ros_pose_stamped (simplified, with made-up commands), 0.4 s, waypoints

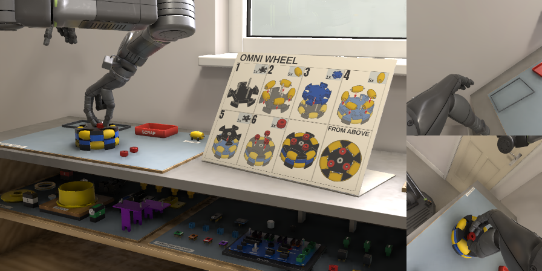R 442 -105 80, 0 0 -100, -9 100 0, 15, tips 15 32 124, 23 63 125, 6 62 125, -10 40 63, -21 39 57. L 589 162 285, 0 0 -100, -100 0 0, 96, tips 15 12 123, 21 -106 124, 4 -106 125, -13 -107 122, -28 -104 102. Base. Camera -662 -1024 361, 86 47 -22, 48 -88 -1
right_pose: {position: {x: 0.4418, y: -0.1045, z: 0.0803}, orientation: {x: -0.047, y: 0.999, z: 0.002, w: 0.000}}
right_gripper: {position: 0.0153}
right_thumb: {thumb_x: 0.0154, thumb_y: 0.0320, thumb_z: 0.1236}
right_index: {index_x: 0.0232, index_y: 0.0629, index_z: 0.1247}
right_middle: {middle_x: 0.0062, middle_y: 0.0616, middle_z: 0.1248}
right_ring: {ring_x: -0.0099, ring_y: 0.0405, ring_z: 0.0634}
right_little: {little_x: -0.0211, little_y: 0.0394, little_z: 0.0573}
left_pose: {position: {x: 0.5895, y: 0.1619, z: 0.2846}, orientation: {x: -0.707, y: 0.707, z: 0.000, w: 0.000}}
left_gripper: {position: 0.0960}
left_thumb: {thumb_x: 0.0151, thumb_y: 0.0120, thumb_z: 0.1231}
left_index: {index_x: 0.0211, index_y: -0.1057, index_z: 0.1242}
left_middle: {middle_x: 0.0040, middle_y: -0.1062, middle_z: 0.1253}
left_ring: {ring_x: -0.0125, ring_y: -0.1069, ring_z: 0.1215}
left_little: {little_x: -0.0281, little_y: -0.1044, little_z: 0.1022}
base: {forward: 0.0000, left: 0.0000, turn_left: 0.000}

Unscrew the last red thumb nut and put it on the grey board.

right_pose: {position: {x: 0.4426, y: -0.1044, z: 0.0803}, orientation: {x: -0.359, y: 0.933, z: 0.000, w: 0.002}}
right_gripper: {position: 0.0007}
right_thumb: {thumb_x: 0.0156, thumb_y: 0.0406, thumb_z: 0.1214}
right_index: {index_x: 0.0233, index_y: 0.0585, index_z: 0.1238}
right_middle: {middle_x: 0.0062, middle_y: 0.0575, middle_z: 0.1233}
right_ring: {ring_x: -0.0099, ring_y: 0.0405, ring_z: 0.0592}
right_little: {little_x: -0.0210, little_y: 0.0398, little_z: 0.0545}
left_pose: {position: {x: 0.5892, y: 0.1621, z: 0.2847}, orientation: {x: -0.707, y: 0.707, z: 0.001, w: -0.001}}
base: {forward: 0.0003, left: 0.0003, turn_left: 0.000}
